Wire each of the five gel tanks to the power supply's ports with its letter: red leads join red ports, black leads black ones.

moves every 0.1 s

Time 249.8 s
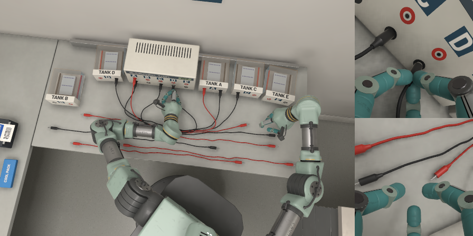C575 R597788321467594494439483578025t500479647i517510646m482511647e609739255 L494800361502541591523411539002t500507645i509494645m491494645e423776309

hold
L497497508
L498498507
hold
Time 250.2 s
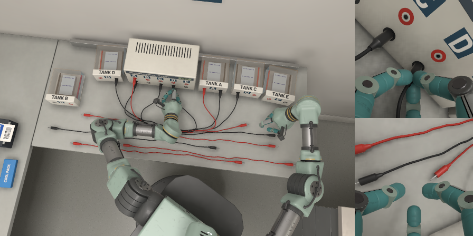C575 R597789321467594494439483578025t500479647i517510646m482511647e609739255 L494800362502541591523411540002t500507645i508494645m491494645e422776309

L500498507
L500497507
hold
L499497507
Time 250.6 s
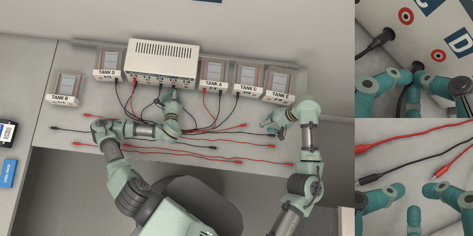C575 R597789321467594494439483578025t500479647i517510646m482511647e609739255 L494800362502541591523411539002t500507645i508494645m491494645e423776309

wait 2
L499497502501500500500t500501500i496503498m504503498
L499498497500500500500t500506501i501500500m499500500
L499497493t500511502i507496501m493497501
R500498498501499500500 L499494488t500512502i509495502m491496502
R501497496505494500500 L504482483499504500500i508496501m491495501
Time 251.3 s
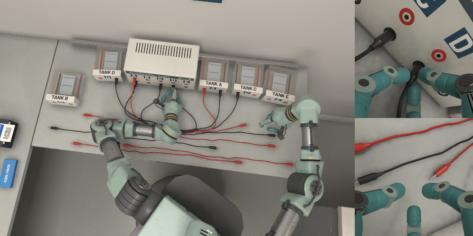C575 R597789322467594494439483577025t500479647i517510646m482511647e609739255 L494800362502541591523411540016t500517646i513492646m486492646e422777309

R502496494510488501500 L510468480498509501500m496498501
R503495494514483501500 L522459477496515502500
R504495494516480501500 L534458475494519502500
R505495494517480501500 L545463473493521503500
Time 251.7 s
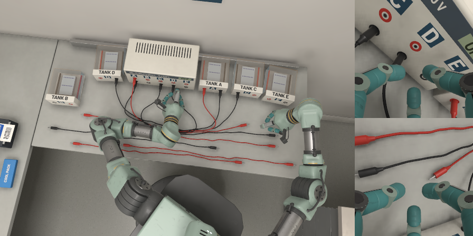C575 R598788321466594500429475566025t500479647i517510646m482511647e614742250 L499790355512544589529413540025t500521647i518490646m482490647e423774311

R505494494517479500500 L552470472493523503500
R505494493517479501500 L557476471493524503500
R506493493517479500500 L558480470493524502500
R506494493516479501500 L558484468492524502500
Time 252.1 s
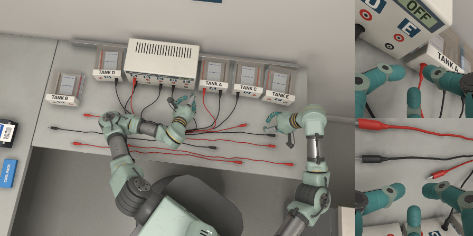C575 R600787319465593509417464543025t500479647i517510646m482511647e618746245 L516783347531552580541417538025t500521647i518490646m482490647e433775316

R506494493516480501500 L559487467492524502500
R505494493516480501500 L559490467492524502500
R505494494517480501500 L560494468493524502500
R504495494517479500500 L560499468493524503500
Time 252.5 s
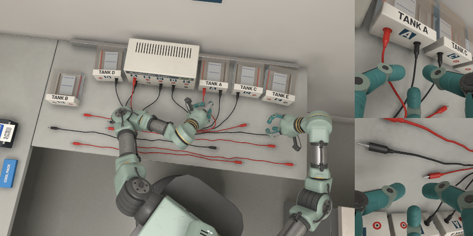C575 R601785318461591516411459522025t500479647i517510646m482511647e621751240 L532780339546558568550420534025t500521647i518490646m482490647e446774321

R505496494517479500500 L559503469493524503500e542503506
R504496495517479500500 L555506471492523502500
R503496495516480501500 L548508474492522502500
R502496497512485501500 L534506482494517501500
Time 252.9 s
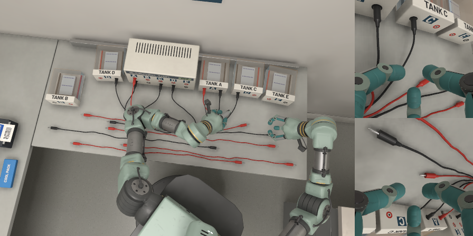C575 R602784317456587523410457491025t500479647i517510646m482511647e622755237 L552782329560565548561425526025t500521647i518490646m482490647e458775323

R501497497
hold
hold
hold
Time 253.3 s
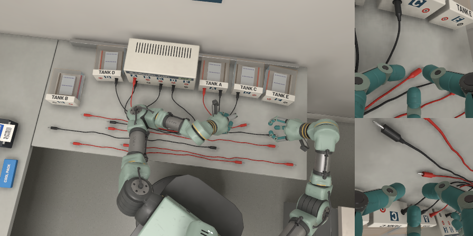C575 R603784317454585525412457481025t500479647i517510646m482511647e622757236 L557783327563566540563426522025t500521647i518490646m482490647e460775323

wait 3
L499499499
R499499500
hold
L499499498
hold
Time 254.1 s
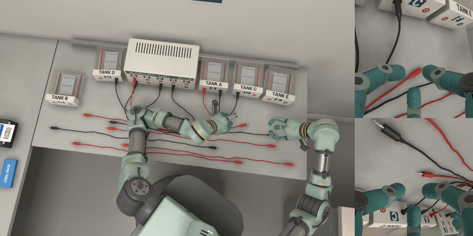C575 R603784317454585525412457481025t500479647i517510646m482511647e622757236 L557784327563566540563426522025t500521647i518490646m482490647e460775323

hold
L499499499
hold
B500499505
B501498519
B502496537
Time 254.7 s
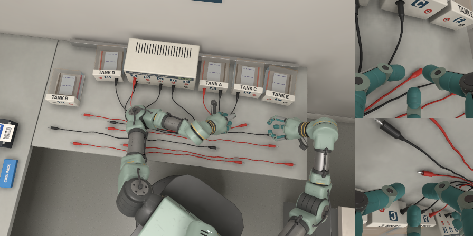C575 R601784319453585524412457480025t500479647i517510646m482511647e622757238 L554784327563566541563426524025t500521647i518490646m482490647e458775322

B503494550
B503494550
B503495539
B501498520
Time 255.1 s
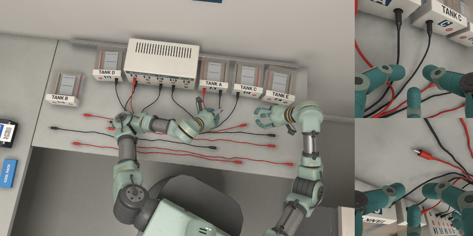C575 R589784329451585518415457469025t500479647i517510646m482511647e619757253 L542784333557566548560426531025t500521647i518490646m482490647e445775315

hold
hold
hold
hold
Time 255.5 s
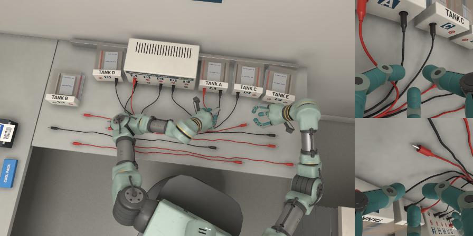C575 R587784331450585517416457468025t500479647i517510646m482511647e619757254 L539784333556566550559426532025t500521647i518490646m482490647e444775314

hold
R502503498504494501500 L514503494498506500500
R504508496509489502500 L528507489496512501500
R506515495513484502500 L543512483494518501500
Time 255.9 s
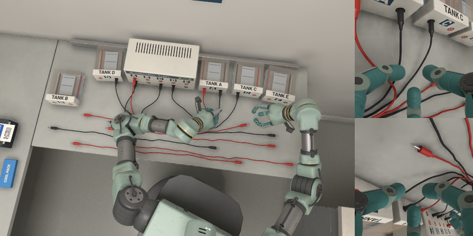C575 R587785331449584517417458463025t500479647i517510646m482511647e619758254 L542785332558567546560427531025t500521647i518490646m482490647e446775314

R507519496514482502500 L551515481494520501500
R506522496515481503500 L555518480494521501500e538510498
R504523497515481503500 L554521481493520501500e539512496
R502524497514483503500 L548526484494519501500
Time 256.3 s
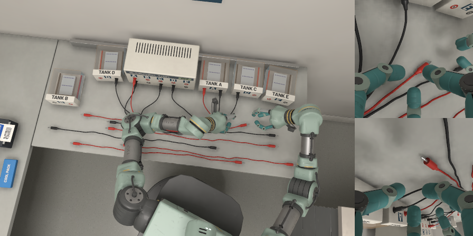C575 R589790330444581519426462445025t500479647i517510646m482511647e617764251 L556789327564570531566429523025t500521647i518490646m482490647e456777315

R501523497512485502500 L538528488495516500500
R500517498508490501500 L525522493496511500500
hold
hold
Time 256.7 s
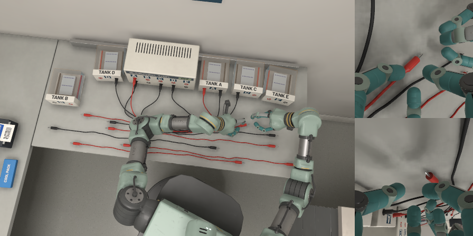C575 R589797330439577519437467430025t500479647i517510646m482511647e615769250 L568798324567572516570431516025t500521647i518490646m482490647e463780313

hold
hold
hold
R494504501 L504504500
R488510503 L508510501501501500500
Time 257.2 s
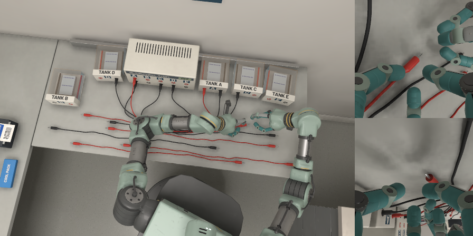C575 R589797330439577519437468429025t500479647i517510646m482511647e615769250 L569798324568572515570431516025t500521647i518490646m482490647e463780313

R484513504500501500500 L510514501
R485513503 L510514501
R489511502 L509511501
R493510500 L508509500
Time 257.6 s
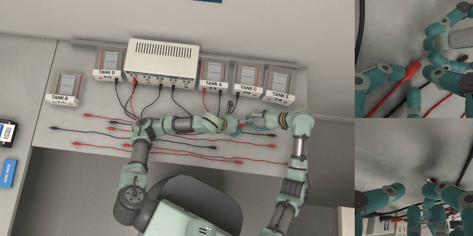C575 R585801331439577520437468430025t500479647i517510646m482511647e612772251 L572802324568572515570431515025t500521647i518490646m482490647e465782311

R497508499 L507507501
R499506499 L506506500t500495500i497502501m505503500
R499504499 L504505500
Lt500494500i496502500m505503500
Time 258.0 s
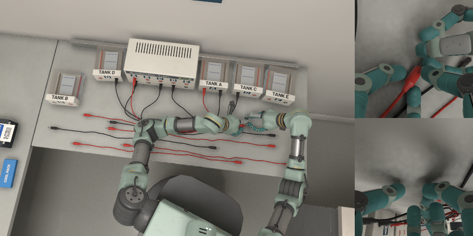C575 R584804331439577520437468430025t500479647i517510646m482511647e611773251 L574805325568572515570431515021t500518647i517490647m484491647e467783311

R499500499i501501501 L500502499t500494500i495503500m506503500
L499502499t500495500i495502500m506503500
Lt500494500i495502500m503502500
Lt500496498i495502497m505502497
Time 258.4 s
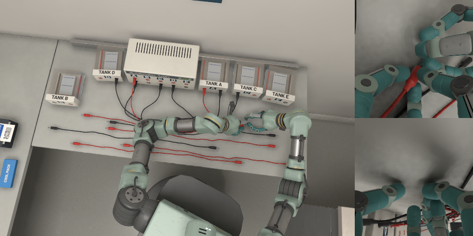C575 R584805331439577520437468430025t500479647i517510646m482511647e611773251 L574806325568572515570430515010t500513648i513494648m489494648e467784310

Lt500492495i490505494m511505493
Ri502501501 Lt500488492i485508490m516509489
Lt500486493i483508490m518509489
hold
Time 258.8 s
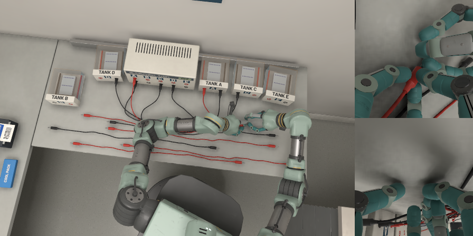C575 R584805331439577520437468430025t500479647i517510646m482511647e611773251 L574806325568572515570430515008t500512646i512495646m490495647e467784310

Lm517509490
hold
hold
Ri503500501
R504495500 L499494500
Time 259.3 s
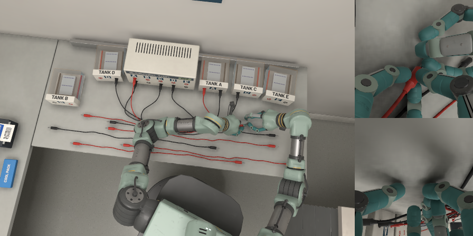C575 R584805331439577520437468430025t500479647i517510646m482511647e611773251 L574806325568572515570430515008t500511646i512495646m490495647e467784310

R512489502 L499484500
R520484503 L499474500e506488509
R524480504i499500500 L500467499
R521483503 L500470498
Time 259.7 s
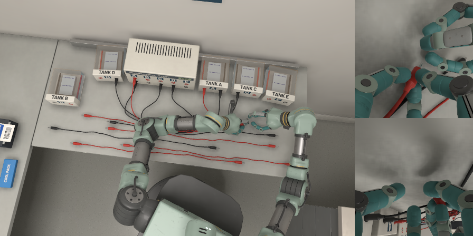C575 R588802332439577520437468430027t500479647i520510647m482511647e613770252 L574802325568572515570431515008t500511646i512494646m489495647e468781312

R514487501i498500499
R507493500
L499495499
hold
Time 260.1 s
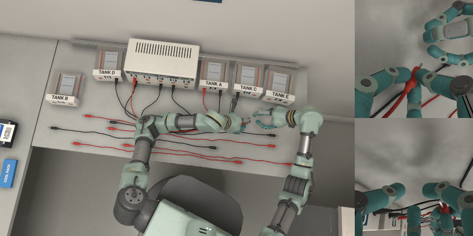C575 R592799333439577520437468430025t500479647i518510646m482511647e614767253 L574796325568572515570431515008t500511646i512494646m489495647e469779314

hold
hold
Le499494504
Le495483511
Le492471518
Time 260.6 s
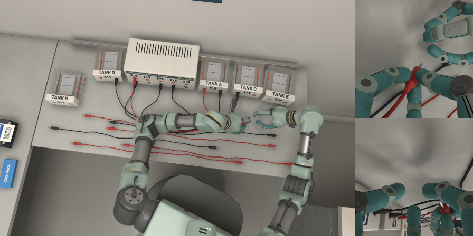C575 R592799333439577520437468430025t500479647i517510646m482511647e614767253 L574796324568572515570431515008t500511646i512494646m489495647e468777315

Le491462522
Le492458523
Le494455522
Le496455520
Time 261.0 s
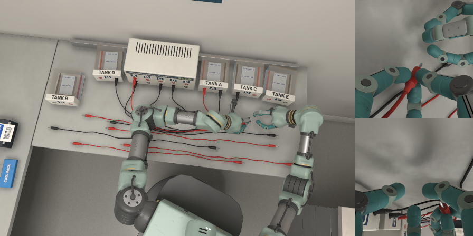C575 R592799333439577520437468430025t500479647i517510646m482511647e614767253 L574796325568572515570430515008t500511646i512494646m489495647e465766322

Le497454518
Le501455515
Le503455513
Le505456511
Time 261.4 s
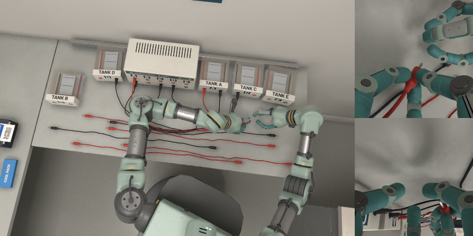C575 R592799333439577520437468430025t500479647i517510646m482511647e614767253 L574796325568572515570430515008t500511646i512494646m489495647e465752327

Le505465508
hold
hold
hold
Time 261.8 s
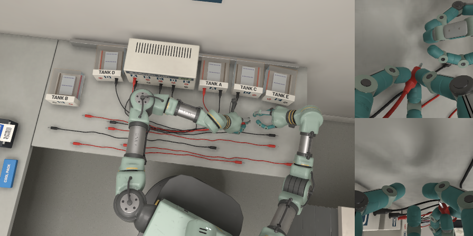C575 R592799333439577520437468430025t500479647i517510646m482511647e614767253 L574796325568572515570430515008t500511646i512494646m489495647e466743329

hold
hold
R511482501502498495500 L504492499502494496500
R523466504503496490500 L510485499504487491500
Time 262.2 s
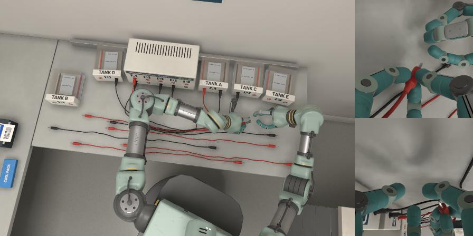C575 R594797333440578520437469429025t500479647i517510646m482511647e614766253 L575795325568571517569429516008t500511646i512494646m489495647e466743329

R535449506504494485500 L516476499506482487500
R540441507504493483500 L520471500507479485500
R540440507504492482500 L520471501508478484500
R537445506504492483500 L518474500507478484500
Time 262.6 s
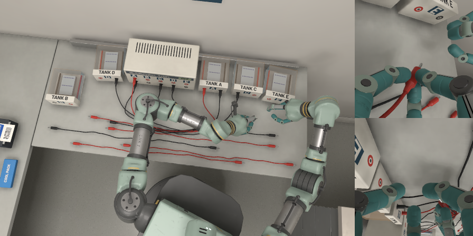C575 R606781336453586520438483423025t500479647i517510646m482511647e617752257 L580787326572559537554419523007t500511646i512494646m489495647e470750327

R526460504503494487500 L511481499505484488500
R514476501 L506488499503490492500
hold
hold
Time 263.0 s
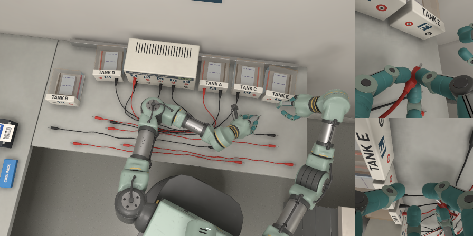C575 R611774337459589520440490421025t500479647i517510646m482511647e617743260 L583784326572551547544414526007t500511646i512494646m489495647e475756325

hold
hold
L499498499
R499498498
hold
R498498498
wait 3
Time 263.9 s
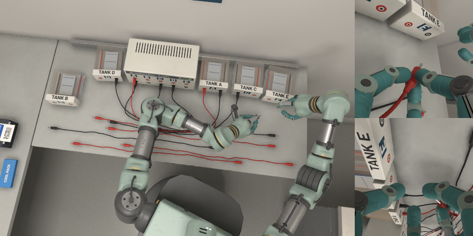C575 R611774337460589520440490421025t500479647i517510646m482511647e617742260 L583784326572551547544414526007t500511646i512494646m489495647e475756325

R499498498 B500499501
B500495506
R499498498 B500486517
B501476531
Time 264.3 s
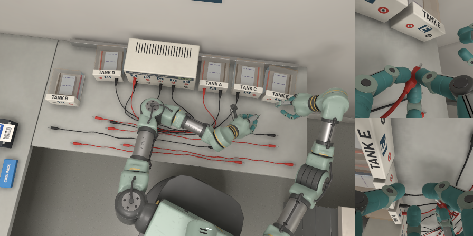C575 R610773338460589519441490420025t500479647i517510646m482511647e618742261 L582783327572551548543414527007t500511646i512494646m489495647e475756323

B501465544
B502456554
B502448564
B504443572
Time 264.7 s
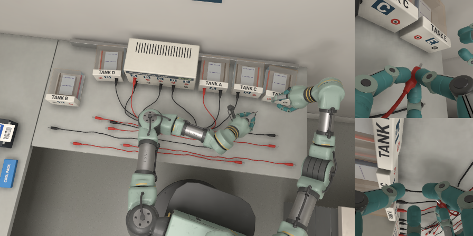C575 R606773344457589514452490413025t500479647i517510646m482511647e625742270 L580783329565551556540414532007t500511646i512494646m489495647e474756311

B504439578
B505436581
B504435582
B505435581
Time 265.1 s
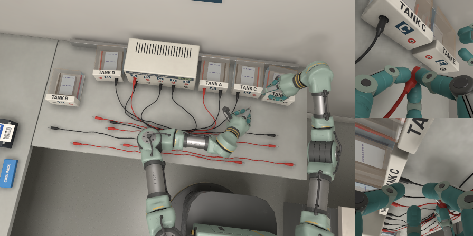C575 R596773355455589503475490404025t500479647i517510646m482511647e631742286 L574783334549551571530414541007t500511646i512494646m489495647e475756291

B504438577
B504442572
B503449564
B502456555
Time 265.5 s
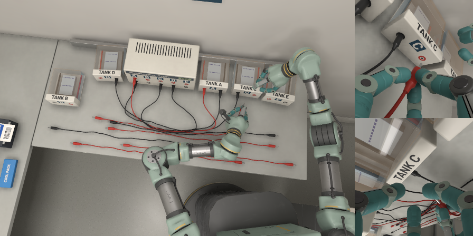C575 R586774362455589493496490401025t500479647i517510646m482511647e634742302 L569784337533551579522414546007t500511646i512494646m489495647e480756275

B501465544
B501475532
B501486519
hold
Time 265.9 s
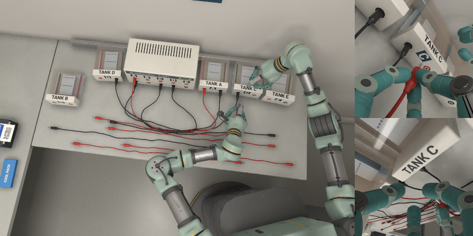C575 R581773364456589489505490401025t500479647i517510646m482511647e634742309 L566783338525551582517414548007t500511646i512494646m489495647e484756267

hold
hold
hold
hold
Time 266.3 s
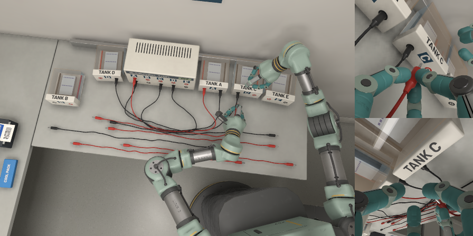C575 R579773364457589489505490401025t500479647i517510646m482511647e634742310 L565784338525551582517414548007t500511646i512494646m489495647e484756267

hold
hold
hold
R504503503502499498500 L517505500502497499500
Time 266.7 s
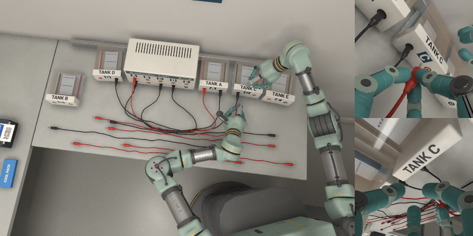C575 R580774364456589489505490401025t500479647i517510646m482511647e634742310 L565784338525551582517414548007t500511646i512494646m489495647e484756267

R509509508505498497500 L536513503505494498500
R513517513507497496500 L554523507507491497500
R515523515507496495500 L560529511508490497500
R513525513507496496500 L552534516507490497500
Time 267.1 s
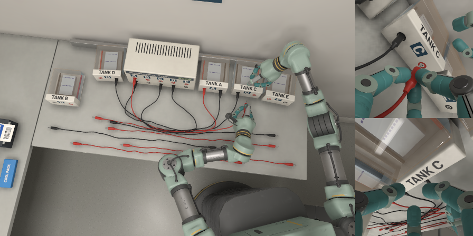C575 R583778368460591493508495400025t500479647i517510646m482511647e633743309 L577789340520546587512411544008t500511646i512494646m490495647e498765270

R510524510506497496500 L539536518506492498500
R506521506 L523528515
R503518502 L511516509503497499500
R501515499 L504506503
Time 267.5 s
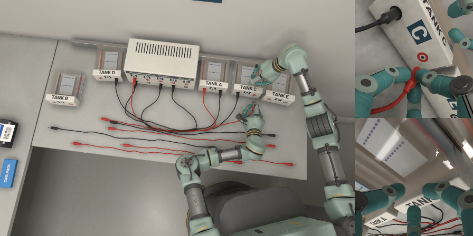C575 R585784371462593496510500401025t500479647i517510646m482511647e633745309 L587798345515542590507409541007t500511646i512494646m490494647e512772271

R500513497
R500509497
hold
hold
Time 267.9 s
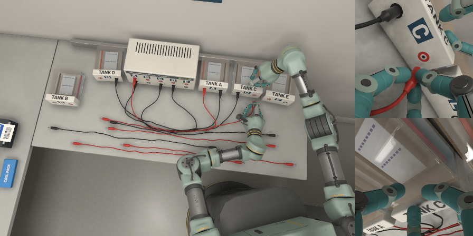C575 R586788371463593497510500401024t500479647i516510645m482511647e633747309 L587799346514540590507409540007t500511646i512494646m490494647e512773270

Ri503501502
R499501498
Ri504501502m501500499
Ri505501502
hold
Ri506501503
Ri507501503
L499498500
Ri508501504m500500501
hold
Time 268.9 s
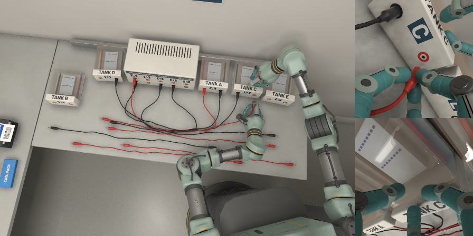C575 R586788372463593496510500401024t500479647i515510645m482510646e632747309 L587799346514540590506409540007t500511646i512494646m490494647e512773271

Ri509501503
Ri509501503 L499499499
Ri510501503
hold
R499503497i510501504 L500499500
R500506496i511501504 L500499503499499500500
R500507496 L501499506499497500500
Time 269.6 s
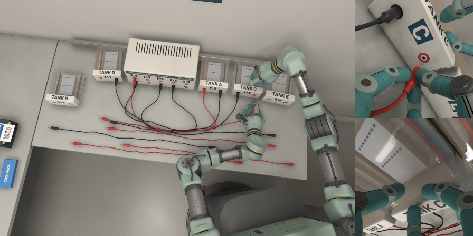C575 R586788371463593497510501401024t500479647i516510646m482510647e632747309 L587799346514541590506409540007t500511646i512494646m490494647e512773271

L501499507498497500500
Ri512502504 L502499507499497500500
Ri513503504 L501499507499498500500
L501499507
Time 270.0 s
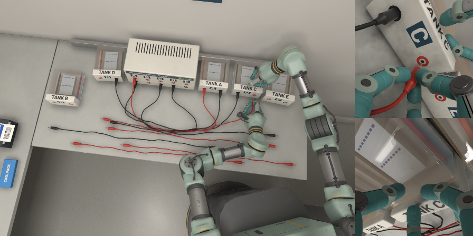C575 R586788371463593497510501401023t500479647i515509646m482510647e633747309 L587799348511542590505409541007t500511646i512494646m490494647e515772271

Ri514504504m500500499 L500499508
Ri514504505 L501499508
Ri515504505 L501499507
L501499507
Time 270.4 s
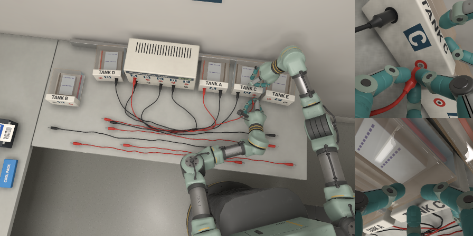C575 R586788371463593497510501401023t500479647i515509645m482510646e633747309 L588799351511542590505409542007t500510646i512494646m490494647e516771272

Ri516505505 L501499507
Rm500500501 L500498507
Ri517506506
hold
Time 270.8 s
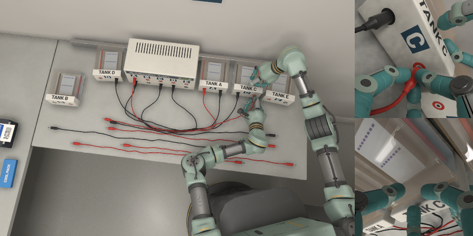C575 R586788371463593497511501401024t500479647i516509645m482510647e633747309 L588799352511542590505409542007t500510646i512494646m490494647e517771273

Ri517506506
Ri518507506
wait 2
R500507496i519508506 Lt500494497i492505496m509506495
L499499501t500501500i499500500m501500500
L499499500t500502500i501499500m499499500
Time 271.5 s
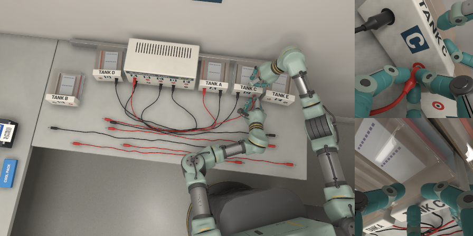C575 R586788371463593497511501401024t500479647i517508646m482510647e633747309 L588799352511542590505409542009t500511646i512493647m489493647e517770273

Ri519509506 L499499499t500503500i502499500m498499500
L498498494501501500500t500504500i503499500m497499500
Ri520510507 L496497488501502500500t500499500i499501500m501501500
R500507496 L496497485501503500500t500499500m501501500
